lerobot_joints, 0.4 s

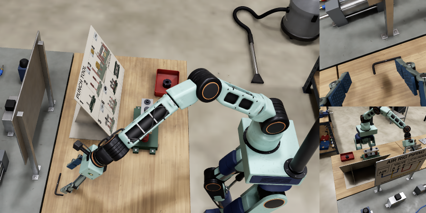R joints -6 51 27 71 -60 38 -115, 772 211 1026, 61 -3 -79, -9 -100 -2, 90. Torso joints 397. Base. Camera 555 986 2410, -6 -63 -77, -100 0 8
{"j1.pos": -5.8, "j2.pos": 50.7, "j3.pos": 27.1, "j4.pos": 71.2, "j5.pos": -60.3, "j6.pos": 38.1, "j7.pos": -115.5, "grip.pos": 65, "t1.pos": 397.1, "forward.pos": 0.0, "left.pos": 0.0, "turn_left.pos": 0.0}

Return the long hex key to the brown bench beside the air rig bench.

{"done": true}
